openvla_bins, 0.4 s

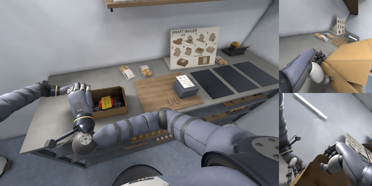R -256 4 473, -30 -29 91, -18 -92 -35, 27, tips 15 27 124, 21 68 125, 4 68 125, -13 66 122, -28 68 109. L -327 23 668, 76 60 24, -37 71 -60, 63, tips 15 -8 125, 21 -86 126, 4 -86 125, -12 -86 122, -28 -88 109. Base. Head -16 50. Camera 1422, 0 -64 -77

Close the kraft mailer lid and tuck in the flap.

128 128 128 128 128 128 40 127 132 128 128 124 128 128 124 128 128 122 128 128 123 128 128 128 128 128 128 128 167 128 128 128 128 128 128 128 128 128 128 128 128 128 128 128 128 128 128 128 128
